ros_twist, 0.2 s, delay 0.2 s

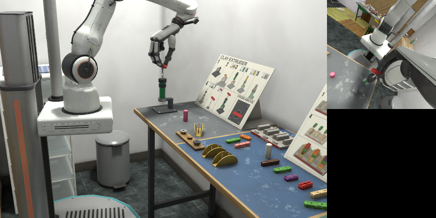R 440 206 248, -3 -4 -100, -97 -25 4, 10, tips 21 52 176, 34 83 177, 9 84 177, -15 61 79, -31 59 72. Base. Camera 179 -1395 549, 16 94 -32, 99 -16 1

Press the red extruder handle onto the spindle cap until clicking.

twist: {linear: {x: 0.003, y: -0.002, z: -0.023}, angular: {x: 0.00, y: 0.00, z: 0.00}}
gripper: {position: 0.000}
thumb: {thumb_x: 0.000, thumb_y: 0.000, thumb_z: 0.000}
index: {index_x: 0.000, index_y: 0.000, index_z: 0.000}
middle: {middle_x: 0.000, middle_y: 0.000, middle_z: 0.000}
ring: {ring_x: 0.000, ring_y: 0.000, ring_z: 0.000}
little: {little_x: 0.000, little_y: 0.000, little_z: 0.000}
cmd_vel: {linear: {x: 0.000, y: 0.000}, angular: {z: 0.00}}
